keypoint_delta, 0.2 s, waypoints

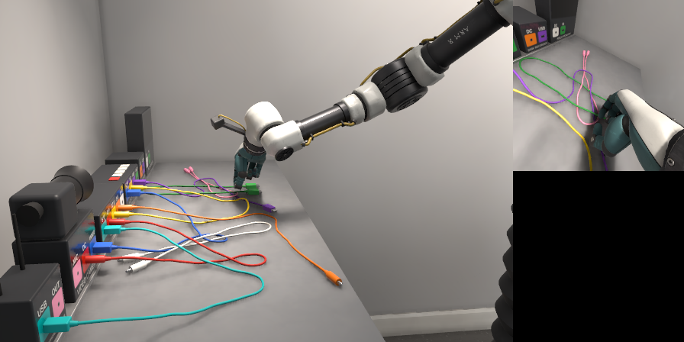R -53 324 1018, -24 97 -2, -8 0 100, 3, tips 18 34 104, 18 60 105, 7 44 73, -10 40 66, -21 39 59. Base. Camera 1132, 0 26 96, 100 0 0

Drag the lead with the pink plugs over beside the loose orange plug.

R473530493500500498500500509t500496502i499503503m500500502r500500501l500500500 B500500500
